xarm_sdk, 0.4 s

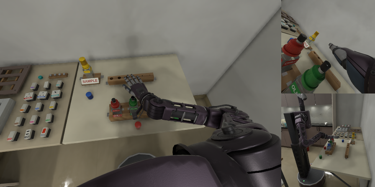R 443 -95 139, 46 8 -88, 87 17 47, 25, tips 46 87 63, 23 122 80, 4 127 88, -15 122 82, -34 103 71. Base. Head -19 58. Camera 117 -24 657, 51 -17 -84, -32 -95 0
arm.set_servo_cartesian([443.1, -95.3, 139.0, 152.1, 0.2, 100.8])
arm.set_gripper_position(261)
arm.move_thumb(46.3, 87.1, 62.6)
arm.move_index(22.7, 121.9, 80.0)
arm.move_middle(3.7, 127.0, 88.3)
arm.move_ring(-14.5, 122.0, 81.8)
arm.move_little(-33.9, 103.1, 71.4)
base.move(0.0, 0.0, 0.0)
head.move(-18.6, 57.5)

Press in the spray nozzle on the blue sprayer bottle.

arm.set_servo_cartesian([431.6, -148.0, 125.7, 151.9, 0.2, 98.3])
arm.move_thumb(46.8, 87.0, 62.5)
arm.move_index(22.6, 121.6, 80.6)
arm.move_middle(3.7, 129.5, 85.0)
arm.move_ring(-14.6, 121.8, 82.1)
arm.move_little(-33.9, 103.1, 71.3)
head.move(-18.5, 57.6)
